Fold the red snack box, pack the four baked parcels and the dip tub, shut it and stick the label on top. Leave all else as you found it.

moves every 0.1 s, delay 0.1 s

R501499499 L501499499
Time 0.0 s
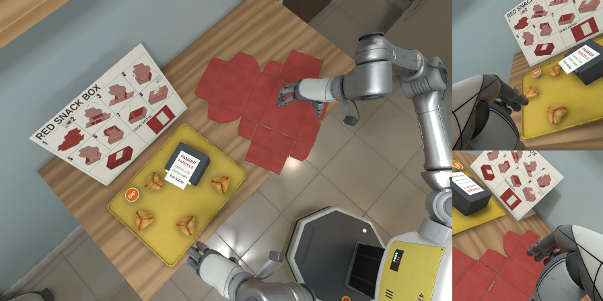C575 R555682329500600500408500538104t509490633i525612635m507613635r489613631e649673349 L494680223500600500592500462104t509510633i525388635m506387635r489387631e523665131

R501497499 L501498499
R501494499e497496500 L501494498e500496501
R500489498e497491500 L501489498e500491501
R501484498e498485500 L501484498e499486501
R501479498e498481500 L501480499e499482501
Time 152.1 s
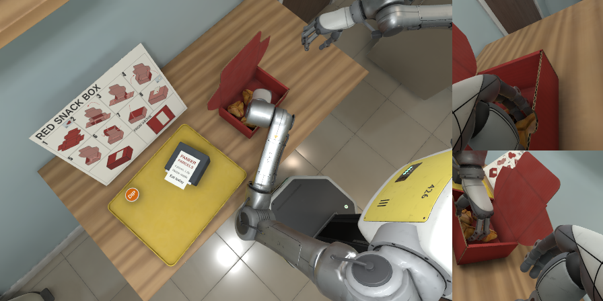C575 R577693393486599500401486500038t514524634i525577635m506578635r488579631e696652382 L534731350504600499483500402060t512489634i526412635m507412635r489453560e521707243

Lt500501500i500499500m500499500
Lt500502500i500497500m500497500
Li500498500
Lm500499500
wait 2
L500478499
L500458498
L496449496t500499500r500501502
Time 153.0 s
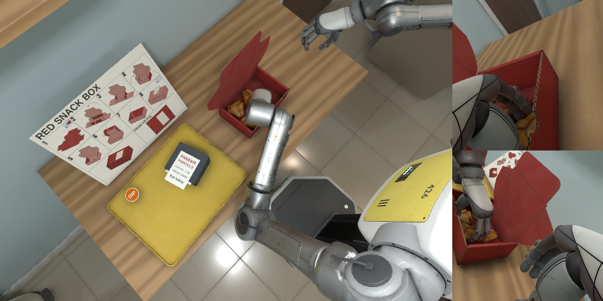C575 R576693393486599500401486500038t514524634i525577635m506578635r488579631e696652382 L534728350504600500483500401065t512490634i526410635m507409635r489453560e521707244

L489454491t500501500i500497500m500497500r500503506
L475468481r500503507e482489496
L462482472500499500500r500502507
L454492467500498500500r500501505
L453496466
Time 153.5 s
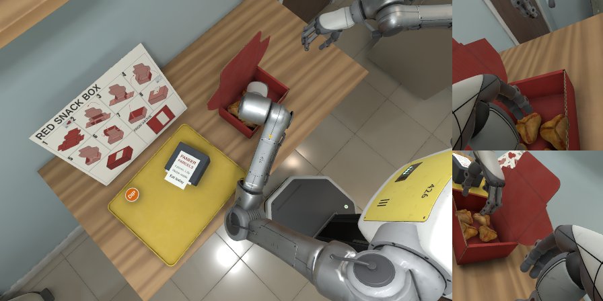C575 R577693393486599500401486500038t514524634i525577635m506578635r488579631e695652382 L525709344503600500483501401068t512491634i526407635m507407635r489456568e512701243

L453497466499499500500r500500502
L454497466499498500500
L454497467
L454498466500499501500e488492471
L454498466500499501500
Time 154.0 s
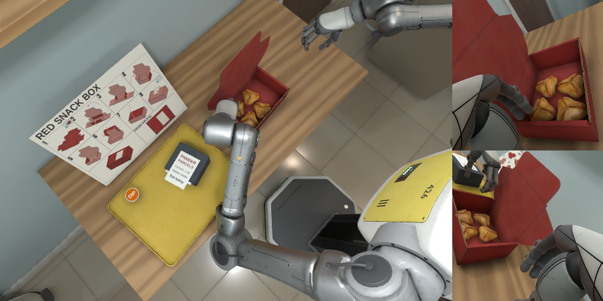C575 R577693393486599500401486500038t514524634i525577635m506578635r488579631e696652382 L501708327503600500486501401069t512491634i526407635m507406635r489457571e502697225

L454497466500498500500
L454497466499498500500
L454497467
L454498467500499501500
L454498466500498500500e492488480
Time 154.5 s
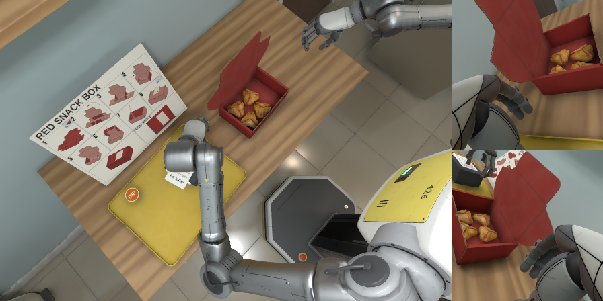C575 R576693393486599500401486500038t514524634i525577635m506578635r488579631e696652382 L477707310503600500488500401069t512491634i526407635m507406635r489457571e496691210

L454497466500498500500e492488483
L454497467e491486486
L454497467500499501500
L455497467499498501500
L455497466499498501500
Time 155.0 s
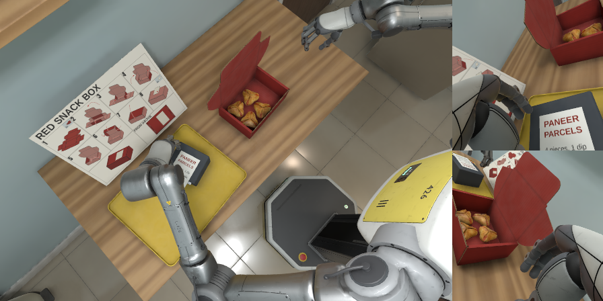C575 R576693393486599500401486500038t514524634i525577635m506578635r488579631e696652382 L452706293503600501490501400069t512491634i526407635m507406635r489457571e492685200

L455497467500498501500
L454497467
L455497467500498501500
L456501468
L459507470
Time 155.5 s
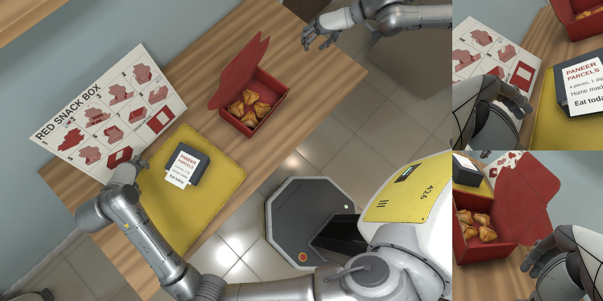C575 R576693393486599500401486500038t514524634i525577635m506578635r488579631e696652382 L428705276502600501493501400069t512491634i526407635m507406635r489457571e487675197

L473521479499499501500
L487532489
L497525496
hold
L502500500
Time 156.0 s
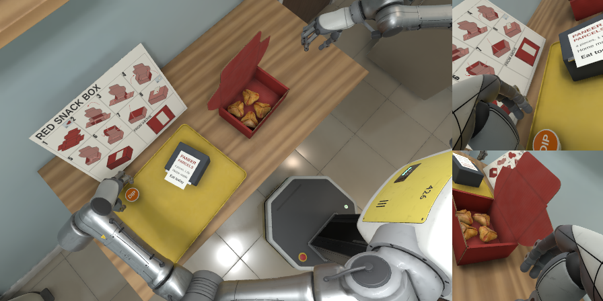C575 R576693393486599500401486500038t514524634i525577635m506578635r488579631e696652382 L415715267502600500495500400069t512491634i526407635m507406635r489457571e485673200

hold
hold
hold
L501499500
L502499501
hold
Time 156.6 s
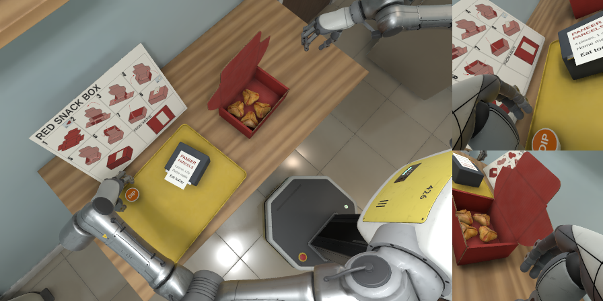C575 R576693393486599500401486500038t514524634i525577635m506578635r488579631e696652382 L416716267501600500495500400069t512491634i526407635m507406635r489457571e485673199

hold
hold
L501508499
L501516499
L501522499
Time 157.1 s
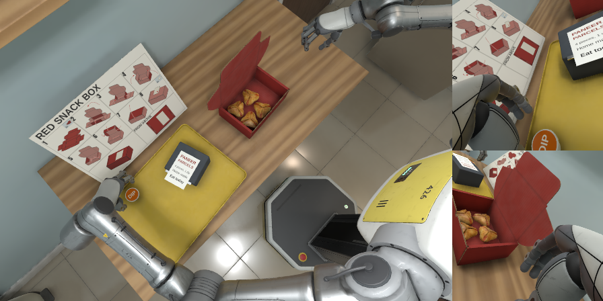C575 R576693393486599500401486500038t514524634i525577635m506578635r488579631e696652382 L416717268501600500495500400069t512491634i526407635m507406635r489457571e486674200

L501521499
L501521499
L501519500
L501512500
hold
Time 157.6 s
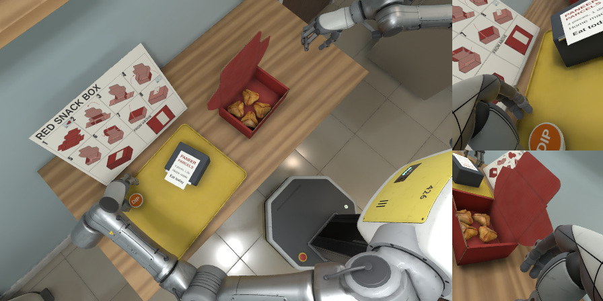C575 R576693393486599500401486500038t514524634i525577635m506578635r488579631e696652382 L416728268502600500495500400069t512492634i526407635m507406635r489457571e487677202

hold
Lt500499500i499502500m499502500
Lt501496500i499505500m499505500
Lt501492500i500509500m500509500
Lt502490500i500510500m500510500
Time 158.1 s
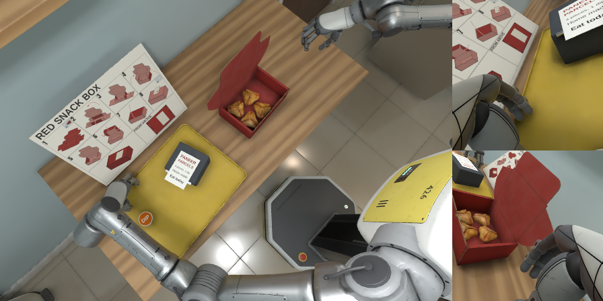C575 R576693393486599500401486500038t514524634i525577635m506578635r488579631e696652382 L416729268501600500495500400065t512490634i525409635m507408635r489457571e487678202

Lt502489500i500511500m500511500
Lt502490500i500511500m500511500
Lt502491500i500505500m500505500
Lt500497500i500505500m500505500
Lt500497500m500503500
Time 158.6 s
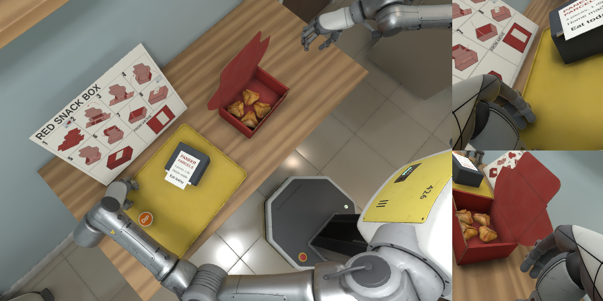C575 R576693393486599500401486500038t514524634i525577635m506578635r488579631e696652382 L416729268501600500495500400034t514475634i526425635m507424636r489457571e487678202

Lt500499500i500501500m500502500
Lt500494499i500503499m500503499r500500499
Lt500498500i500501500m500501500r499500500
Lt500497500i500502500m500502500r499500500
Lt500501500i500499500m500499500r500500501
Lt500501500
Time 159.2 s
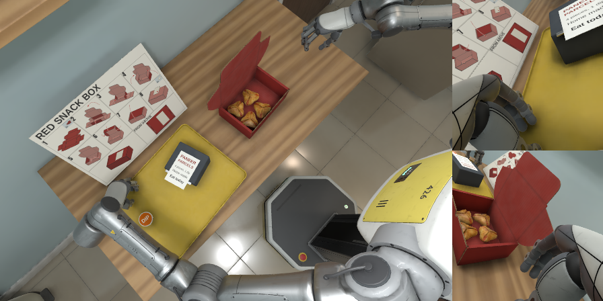C575 R576693393486599500401486500038t514524634i525577635m506578635r488579631e696652382 L416729268501600500495500400026t515470634i526428635m507428635r489457572e487678202

Li500499500m500499500
hold
L501495499t500503500i500498500m500498500
L501476499t499506500i500494500m500494500
L501455499t499509500i500491500m500491500
L503445496500497500500t498510500i500490500m500490500
L506450492500493499500t498511500i500489500m500490500
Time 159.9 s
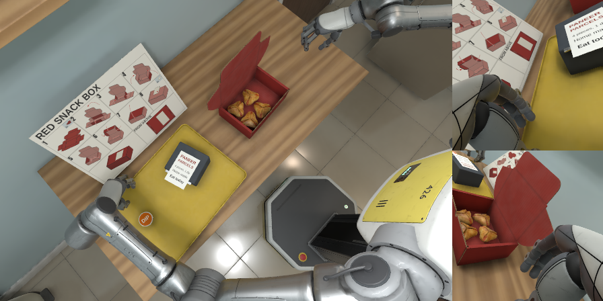C575 R576693393486599500401486500038t514524634i525577635m506578635r488579631e696652382 L416718268501600500495500400042t514478634i526420635m507420635r489457572e486675200

L510467486501488499500t498511500i500489500m500489500
L512485481501483500500t499508500i500492500m500491500
L514497478500481500500t499505500m500495500
L515499478500480499500
L515500479500480499500e521515476
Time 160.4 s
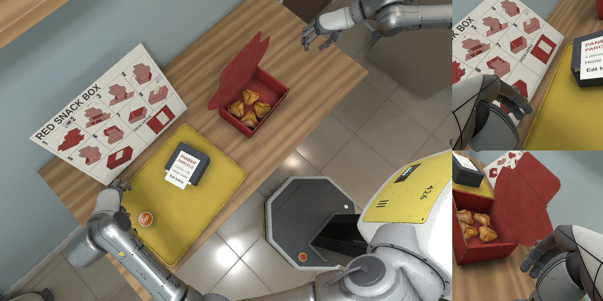C575 R576693393486599500401486500038t514524634i525577635m506578635r488579631e696652382 L421706259501600500521500402068t512491634i526408635m507407635r489457572e490676186

L515500479500480500500
L514501478500480500500
L514504479500481500500
L512518483500485500500
L509530488500489500500
